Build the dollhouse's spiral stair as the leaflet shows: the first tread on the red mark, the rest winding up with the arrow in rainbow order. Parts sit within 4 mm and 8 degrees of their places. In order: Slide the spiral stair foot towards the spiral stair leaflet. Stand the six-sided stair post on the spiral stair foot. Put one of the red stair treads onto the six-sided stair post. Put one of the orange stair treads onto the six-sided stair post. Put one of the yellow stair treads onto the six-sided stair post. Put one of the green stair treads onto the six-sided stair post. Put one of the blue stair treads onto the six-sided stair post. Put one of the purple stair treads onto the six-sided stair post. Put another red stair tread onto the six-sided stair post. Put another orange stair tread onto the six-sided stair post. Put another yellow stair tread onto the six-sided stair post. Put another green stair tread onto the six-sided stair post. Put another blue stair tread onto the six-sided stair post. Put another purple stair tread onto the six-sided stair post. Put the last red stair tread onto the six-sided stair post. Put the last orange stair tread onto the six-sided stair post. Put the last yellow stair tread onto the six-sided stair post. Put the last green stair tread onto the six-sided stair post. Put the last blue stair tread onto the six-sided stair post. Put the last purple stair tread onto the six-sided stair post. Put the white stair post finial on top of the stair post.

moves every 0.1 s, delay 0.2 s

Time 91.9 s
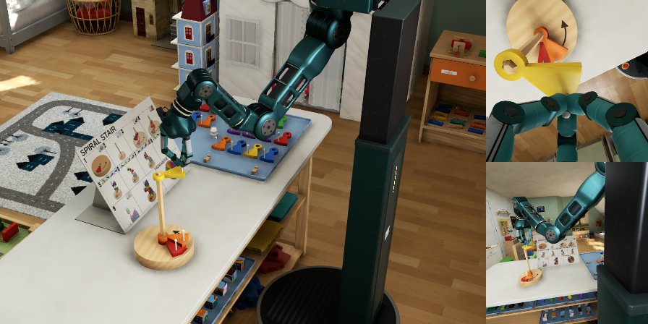C531 R457749666503600499599497512000t500493652i505503652m492505651e513734699

R500524500500500501500t499510494i486495492m516489489
R500526500t499510495i486495492m516489489
R501526500t499510495i486495492m516489489
R501525500500500501500t499510494i486495492m516489488
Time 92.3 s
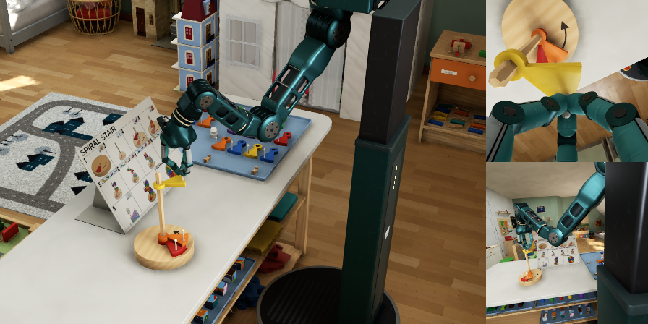C531 R457757666503600499599497512000t500493651i505503652m492505651e516737701

R500526500t499511494i486495492m516489489
R500526500t499511494i486495492m516489489
R501526501500500501500t499510494i486495492m516489488
R501525501t499510494i486495492m516489488
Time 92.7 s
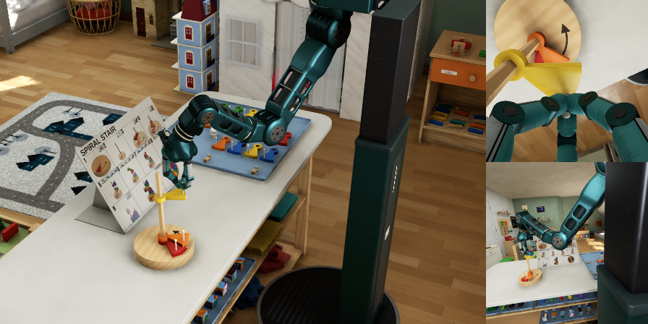C531 R457768666502600499599498512000t500493652i505503652m492505651e520742704

R500526500499499501500t499510494i486495492m516489488
R500526500t499510494i486495492m516489488
R500525500500500501500t499510494i486495492m516489488
R500525500t499511494i486495492m516489488
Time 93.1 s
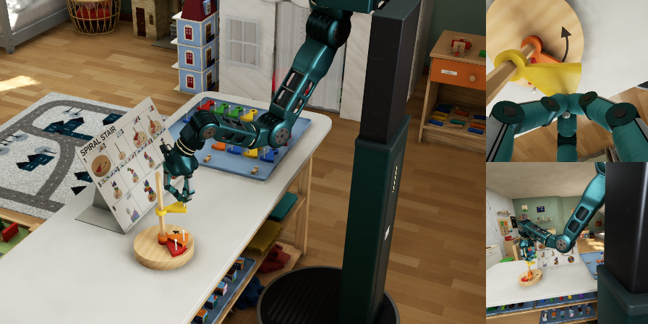C531 R457780666501600499599499513000t500493651i505503652m492505651e523745706

R500523500500500502500t499511494i486495492m516489489
R500520500t499510494i486495492m516489489
R500518501t499510494i486495492m516489489
R500515501t499511494i486495492m516489488
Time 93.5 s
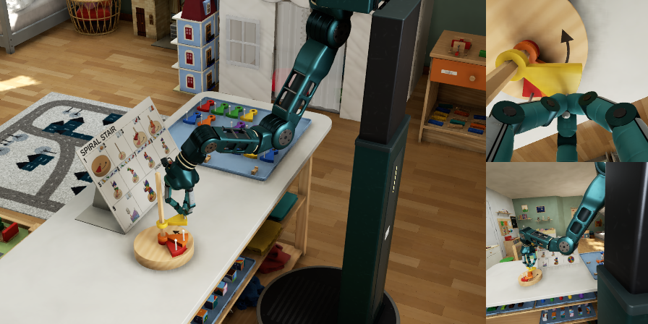C531 R457790666500600499599500513000t500493651i505503652m492505651e526747708

R500512500t499511494i486495492m516489488
R500509500t499511494i486495492m516489488
R500506500t499511494i486496492m516489489
R500504500t499510494i486495492m516488489
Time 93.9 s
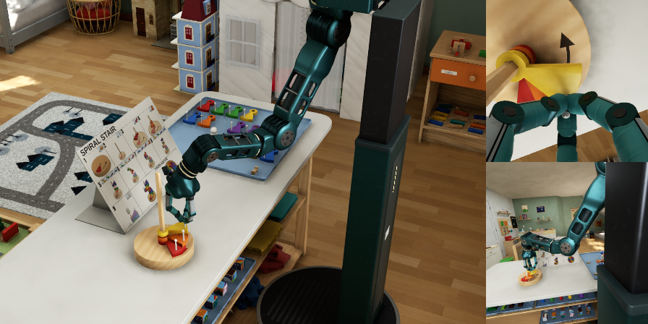C531 R457798666499600499599501513000t500493651i505503652m492505651e527748709

Rt499510495i486495492m516488489
Rt499510495i486496492m516488489
Rt499510494i486496492m516488488
Rt499510494i486496492m516488488
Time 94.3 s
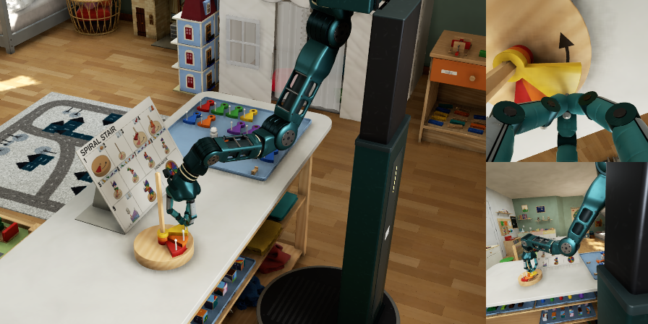C531 R458800666499600499599501513000t500494651i505503652m491505651e528748709

R500500500t499509494i486496492m516488488
Rt499509495i486496492m516488488
Rt499510495i486496493m516488489
Rt499510495i486496493m516488489
R500500500t499510495i486496493m516488489
Rt499510494i486496492m516488488
Rt500509494
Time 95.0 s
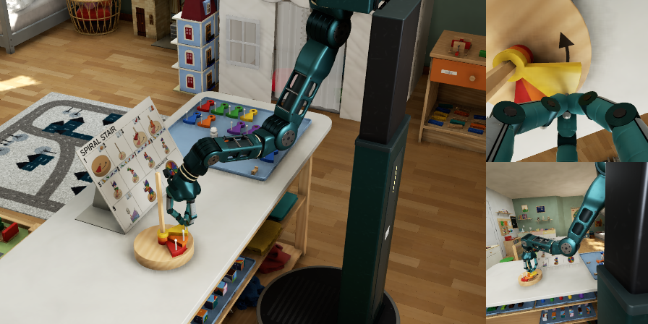C531 R458799666499600499599501513000t500494652i505503652m491505651e528749709

Ri489494492
Rt500508495i490494493m517490489
R499500500t500503497i496498497m508495495
Rt500498500i502501501m500500501
R498500501t500496500i503502501m499501500
Rt500496500i504502501m499501500
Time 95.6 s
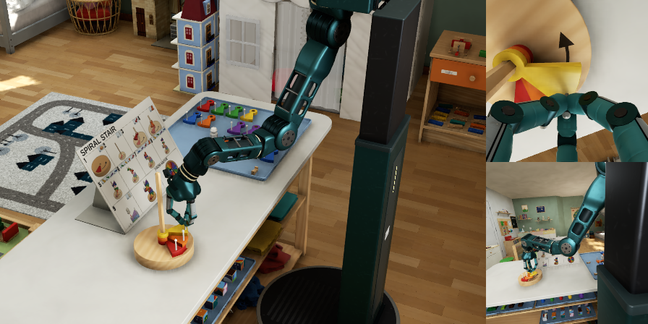C531 R458800666499600499599501513000t500493651i505503652m491505651e528749709

Rt500496500i503502500m498501499
Rt500497500i503502499m497502499
Rt500492501i509505500m492505501
Rt500492501m494504501
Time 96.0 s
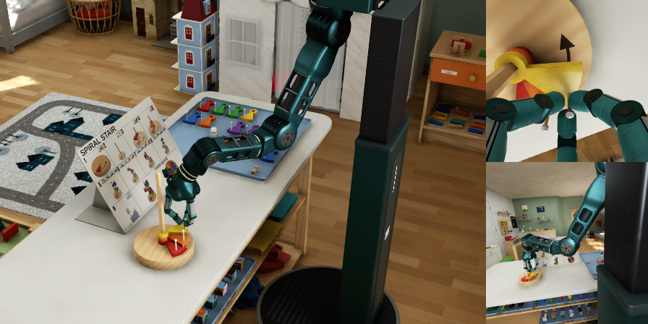C531 R457800666499600499599501513006t500489651i509505653m489506652e528748709

Ri506503500m496502501
Rt500496501i502501500
hold
R499499499
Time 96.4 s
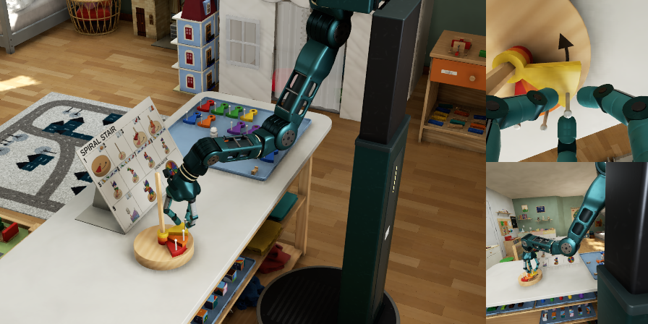C531 R458800666499600499599501513022t500481652i517510652m483510652e528749709

R499497499i499500500
R500493500t500499501
R503485501
R509476502t500499501
R515474512502503499500
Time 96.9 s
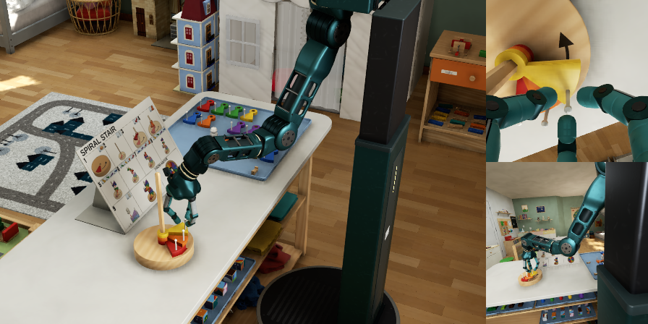C531 R458797666499600499599501513023t500480653i517510652m483510652e528749709

R521478527503507498500t500501499
R520487543505513497500t500501499
R516497557506518496500
R513503565506523496500
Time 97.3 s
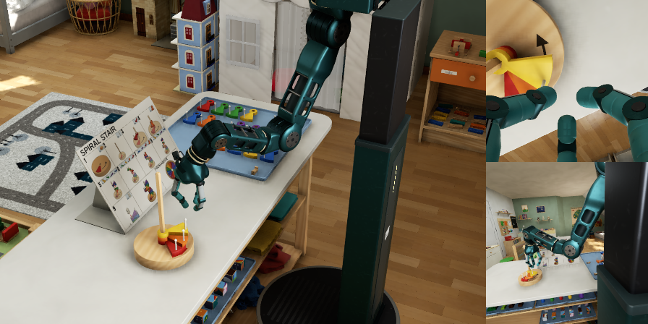C531 R465787675500600502600500505023t500480653i517510652m483510652e531751712

R510506568506527495500
R510507568504530495500
R511507569503532496500
R513506569503534496500
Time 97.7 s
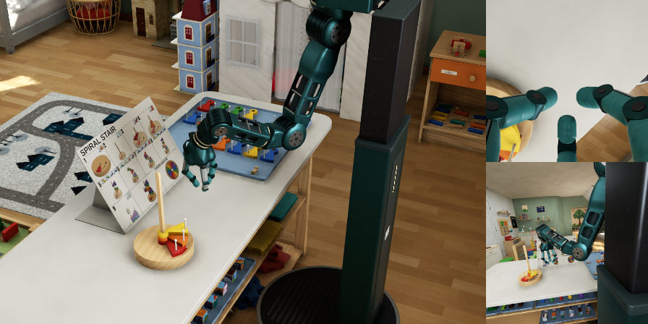C531 R471789702508599507595495469022t500481652i517510652m483510652e536755721

R515506568503535496500
R518507568502537496500
R520506567502539496500
R522506566502539497500
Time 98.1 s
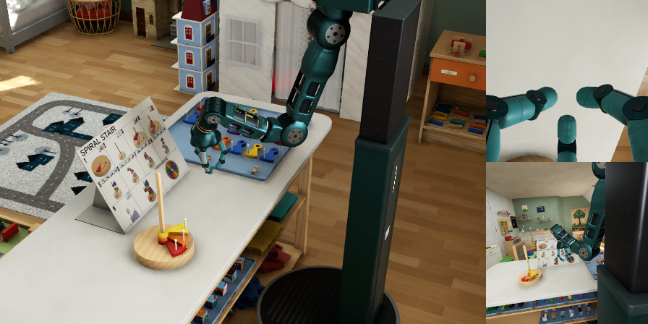C531 R477791732516599503567491427022t500481652i517510652m483510652e539757730

R524506566502540498500
R525505566502540498500
R526505565502539498500
R527505565503538499500
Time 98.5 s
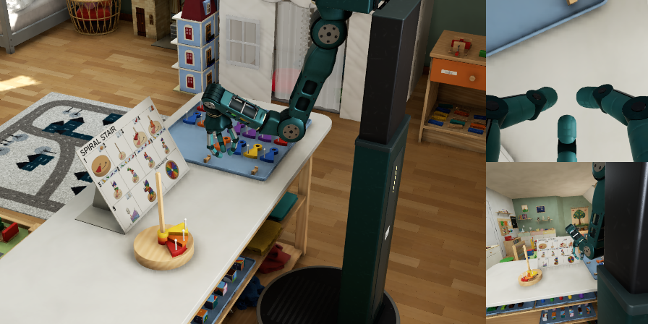C531 R487794760519598493514490401022t500480652i517510652m483510652e540758738

R528505565503537499500
R528505565503534500500
R528506565504530500500
R528506565505527500500
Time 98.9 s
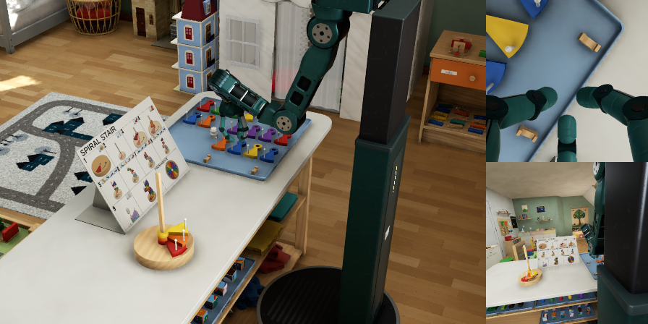C531 R498796788514598485459492409022t500480652i517510652m483510652e539756748

R529505564505524500500
R530505564506520500500
R530505564506517501500
R531504564506515501500
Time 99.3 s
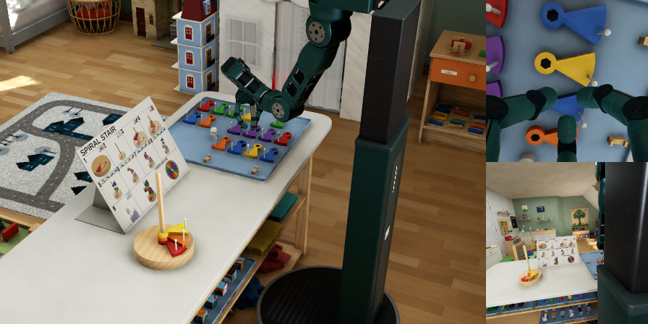C531 R510798815507599486428496431022t500480652i517510652m483510652e538753762

R532504563507513501500
R532505559507510502500
R531506554507508502500
R526511542506506502500
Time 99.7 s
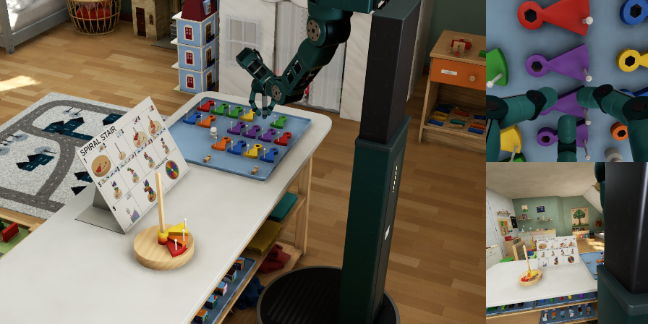C531 R523800843503600493415499447022t500480652i517510652m483510652e538746778

R518517527504504501500
R509518514
R503513505
R501507501
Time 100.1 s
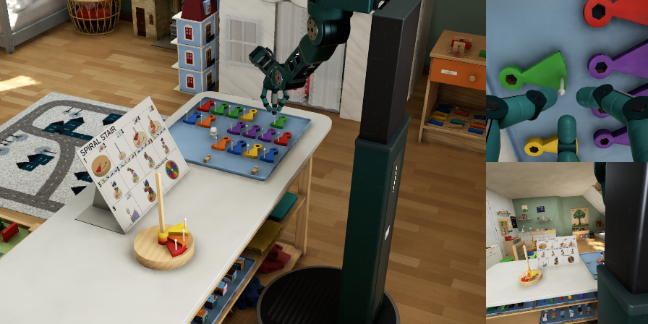C531 R532805858500600499411499454022t500480652i517510652m483510652e541738790

R500503500
hold
hold
R500510500t500503500i497498500m502499500
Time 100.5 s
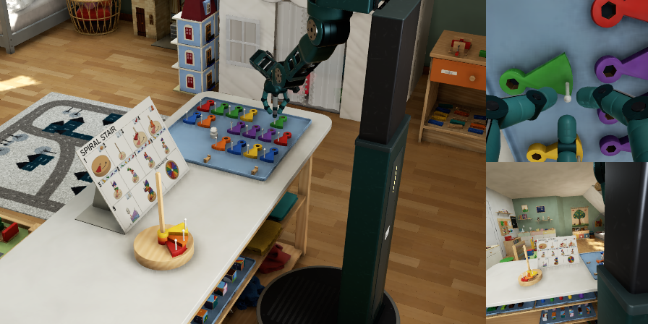C531 R533808859500600499411500454022t500480652i517510652m483510652e541737791

R500518500t500505500i496498500m504498500
R500513500i496498500
R500505500t500505500i496497500m504498500
Rt500505500i496497500m504498500
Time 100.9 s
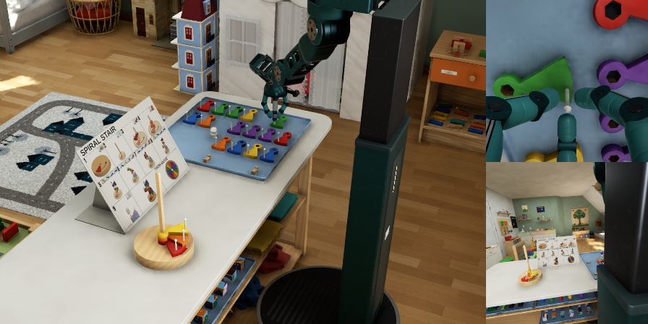C531 R533813859500600499411500454016t500484652i514508652m485509652e541736793

R500499500t500505500i496497500m504498500
R500495500t500505500i495497500m504498500
R500489500t500505500i495497500m504498500
R500480500t500505500i495497500m504498500
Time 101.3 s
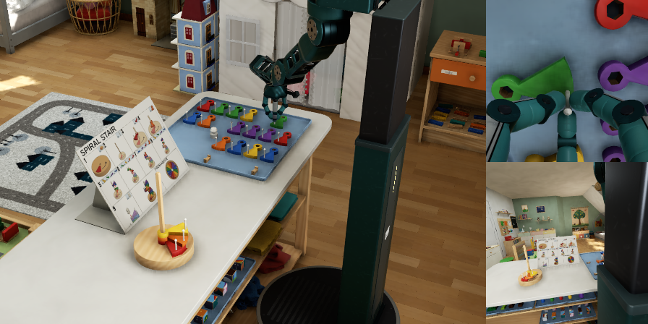C531 R533813859500600500411500454006t500490652i510506653m489506652e541735793

R500470501t500502498i496498497m503498498
R500463500t500507495i490494493m510494494
R500461499t500511492i485491488m515491489
R500469499t500512493i484491489m516491489
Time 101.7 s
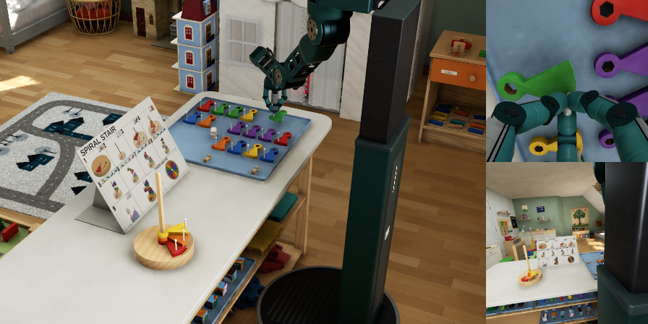C531 R533803859500600500411500454001t500492653i507504653m491505653e541738791

R500480500
R500490500t500510495
hold
hold
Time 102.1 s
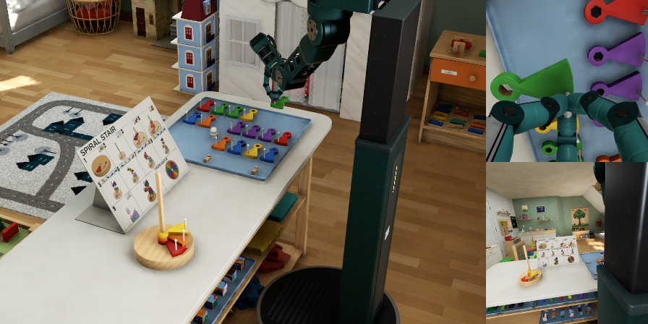C531 R533791859500600500411500454000t500494651i506503652m492505652e542738790

hold
R494498492498498500500
R487496483495495499500
R477494469492491499500
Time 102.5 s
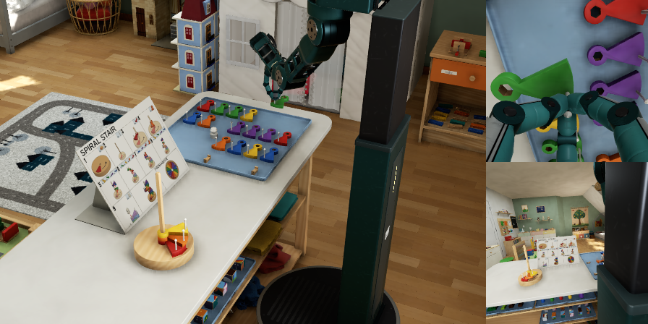C531 R533791859500600499411500454000t500494651i506503652m492505652e542738790

R469492457490487498500
R464490449490485499500
R463490446491483500500
R464490444493481500500
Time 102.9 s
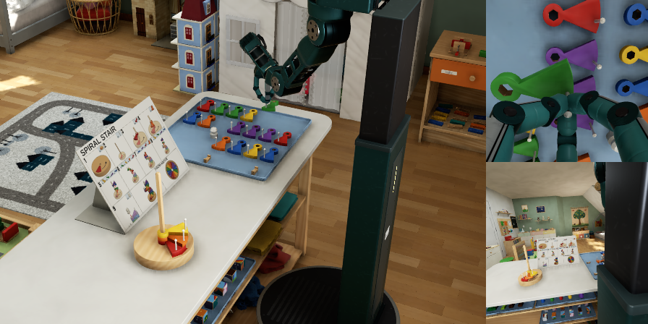C531 R524788846503599489418496443000t500494651i506503652m492505652e538741785

R466490443494479501500t500509495i485492491
R467490442496474503500
R467490441498470504500
R470490440500468504500
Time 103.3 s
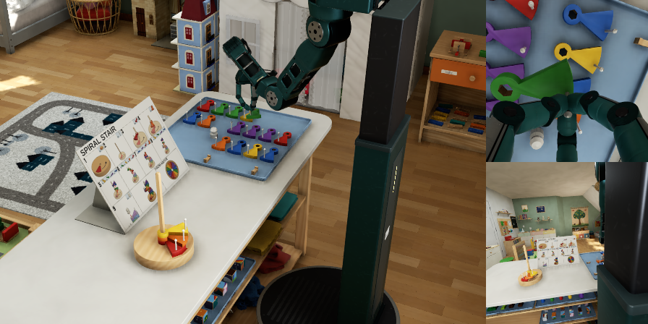C531 R507783819508598481440489420000t500494651i506503652m492505652e533747772

R473489439500466505500i485493490
R475488438499464505500
R476488438499463504500
R477488439498462503500
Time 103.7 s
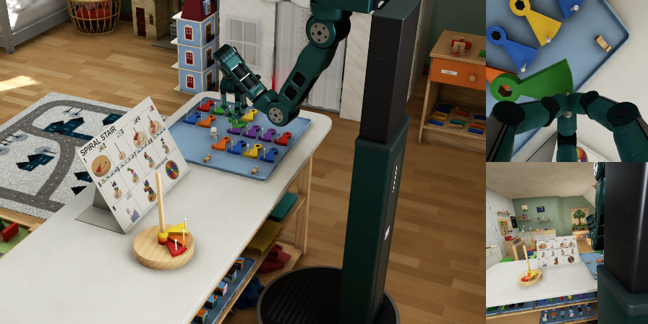C531 R496779796510598485480487403000t500494651i506503652m492505652e534753756

R476487439497461502500i485493490
R473486440498462502500i485493490m516491489
R472486440498464502500i485493490
R471484440498466502500i485493490
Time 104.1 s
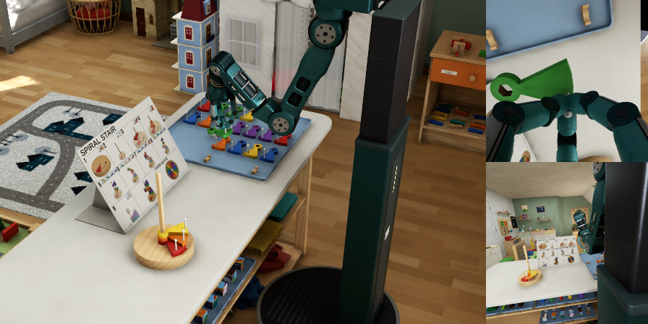C531 R484773766514599491543486411000t500494651i506503652m492505652e534755744

R471482441498468501500i485493490
R472481441498471501500i485493490
R474480440498473502500i485493490
R477478439498474503500i485493490
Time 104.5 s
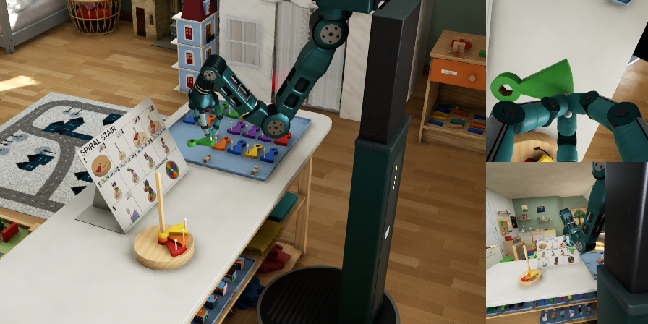C531 R474767743516599497577486438000t500494651i506503652m492505652e526753735

R481476439498476503500i485493490
R485475438498477502500i485493490
R489474438499478502500i485494490
R493473439499480503500i485494490
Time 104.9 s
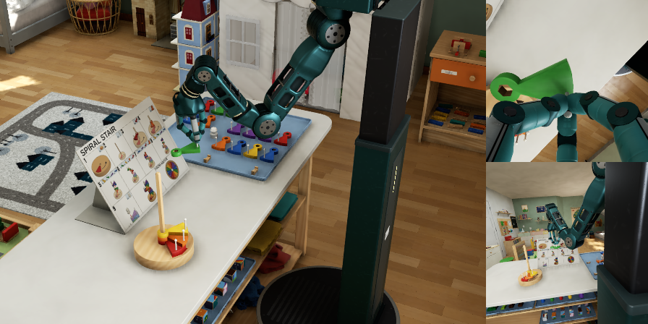C531 R464758717514599501595487473000t500494651i506503652m492505652e517746723

R497472440498481503500i485494490
R500474444498482504500i485494491
R501478451498485504500i485494491
R501486466498490503500i485494491
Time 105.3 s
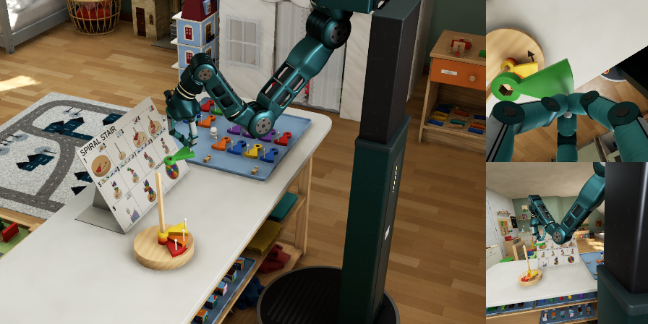C531 R461746690510599504599490504000t500494651i506503651m492505652e511737709

R501493481498494502500i485494491
R500498492i485494491
Ri485494491
R500500501i485494491
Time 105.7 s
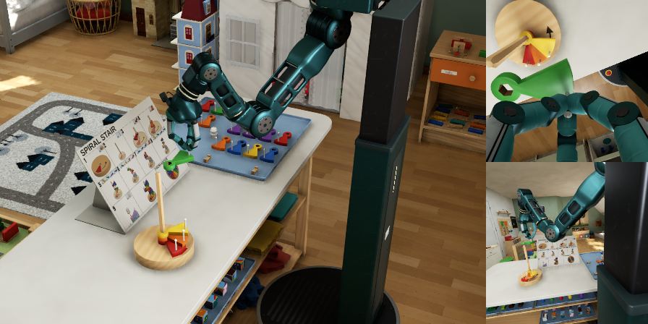C531 R461739674504600503597495522000t500494651i506503652m492505652e510732700

Rt499509495i485494491
R499500501t499509495i485494491m516491489
R491500501t499509495i485494491
R483500501499500499500t499509495i485494491
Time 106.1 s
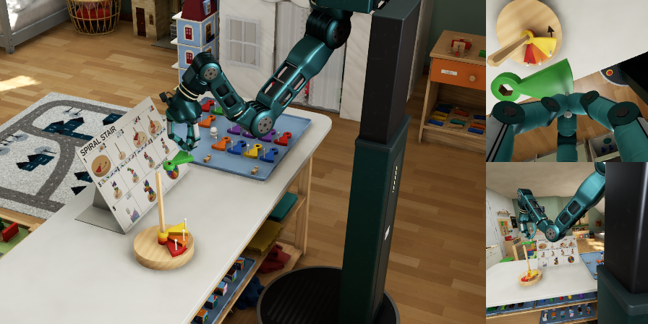C531 R461739674504600502598495522000t500494651i506503652m492505652e510732700

R481501502t499509495i485494491
R484502501t499509495i485494491
R491504500t499509495i485494491
R498506500t499509495i485494491
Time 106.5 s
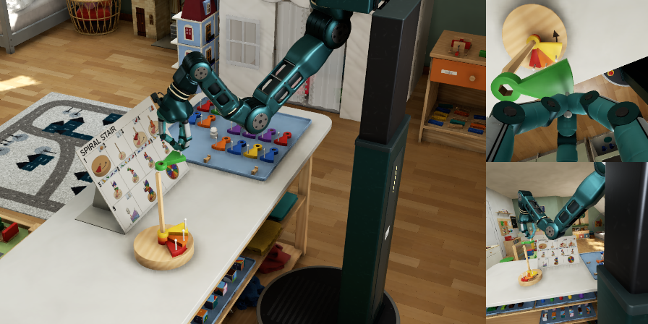C531 R455740674505600502597494521000t500494651i506503652m492505651e507730701

R501507500t499509495i485494491
R501507501t499509495i485494491
R500508500t499509495i484495491
R500509500t499509495i484495491
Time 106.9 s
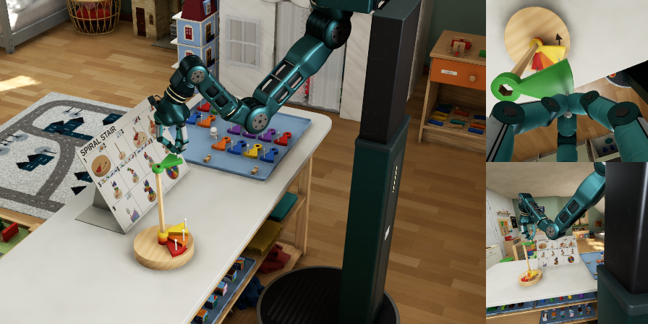C531 R453742674505600502597494522000t500494651i506503652m492505651e507730702

R500511500t499509495i484495491m517491489
R500511500t499509495i484495491
R500507500t499509495i484495491
Rt499509495i484495491
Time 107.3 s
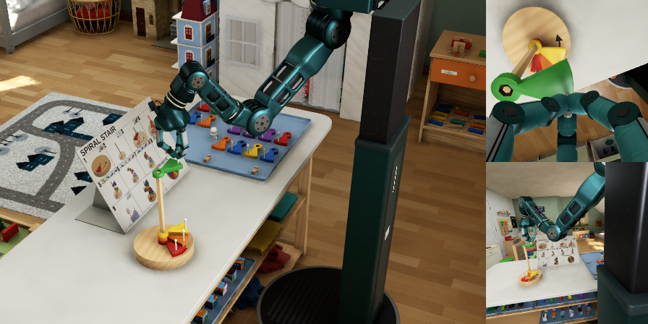C531 R453747674505600502597494522000t500494651i506504652m492505651e509732702

Rt499509495i484495491
Rt499509495i484495491m517491489
Ri484495491m517491489
R501503500i484495491m517491489
R501509500i484495491m517491489
R500516500i484495491m517491489
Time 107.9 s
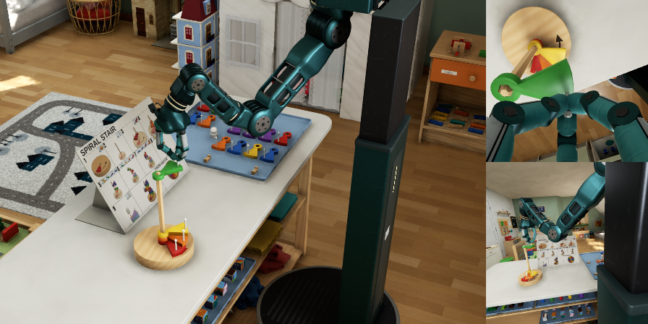C531 R453748674505600502598495522000t500494651i506504652m492505651e509733703

R500521500i484495491m517491489
R500525500i484495491
R500527500i484495491
R500527500t499508496i484495491
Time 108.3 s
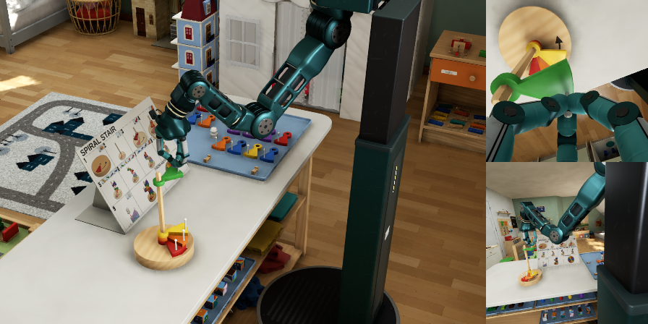C531 R453754674505600502597495522000t500494651i506504652m492505651e512736704

R500527500499500501500t499508496i484495491
R500527500i484495491
R500527500t499509495i484495491m517491488
R500527500t499509495i484495491m517491488
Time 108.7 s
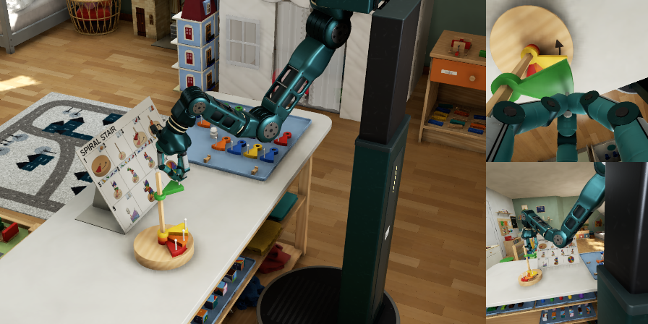C531 R453767674505600501597495522000t500494651i506504652m492505651e516741707

R501527500t499509495i484495491
R500526500499500501500t499509495i484495491m517491489
R500526500t499509495i484495491m517491489
R500524500t499509495i484495491m517491489
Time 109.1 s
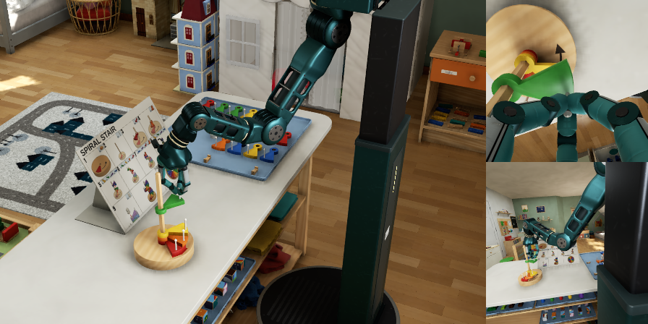C531 R453778674505600501597495522000t500494651i506504652m492505651e520744709

R500522500t499509495i484495491m517491489
R500519500t499509495i484495491m517491489
R500516500t499509495i484495491m517491489
R501513501t499509495i484495491m517491489
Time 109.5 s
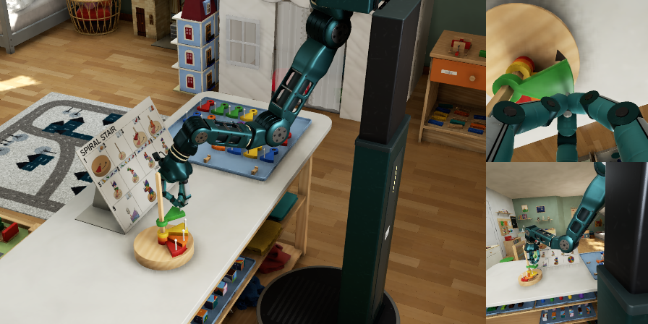C531 R453789674504600500598496522000t500494651i506504652m492505651e523746711

R501510501t499509495i484495491m517491489
R501506500t499509495i484495491m517491489
R501504500t499509495i484495491
Rt499509495i484495491
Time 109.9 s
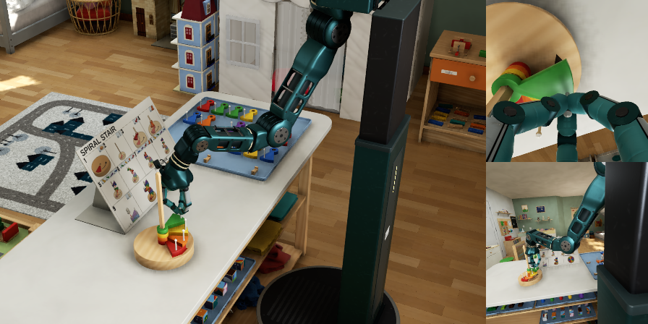C531 R454795674504600500597496522000t500494651i506504652m492505651e524747712

Rt499509495i484495491
Rt499508496i484495491
Rt499508496i484495491
Rt499506497i488496494m513493492
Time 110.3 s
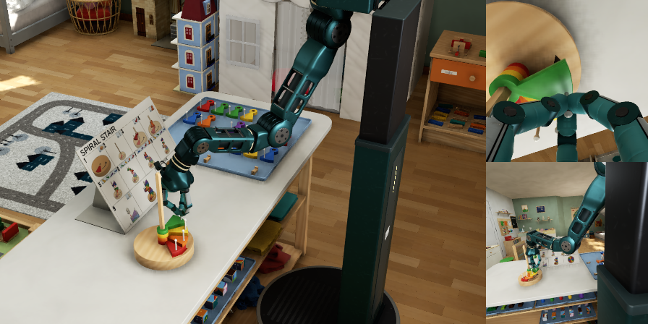C531 R454796674504600500598496522000t500494651i506504652m492505651e524748712

Rt500502499i496499498m505498498
Rt500499500i501500500m499500500
Rt500499500
Rt500498499i501501499m499501499
Rt500497499i502501499m498501499
Rt500493500i506503500m495503500
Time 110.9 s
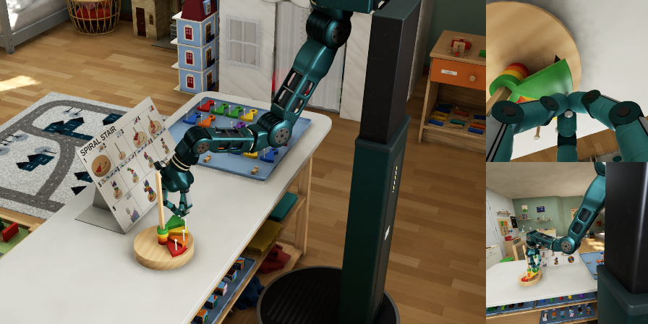C531 R454796674504600500598496522002t500493652i508505652m490506652e524748712

R500499500t500491501i509505500m492505500
Rt500492502i507504501m494503501
Rt500495501m497502501
Rm500500501
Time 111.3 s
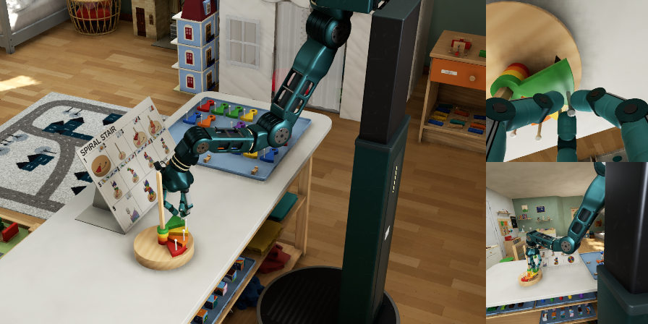C531 R454796674504600500598496522013t500486651i513507652m486508652e524748712

hold
R500499501
R501495501
R502490501
R506480504
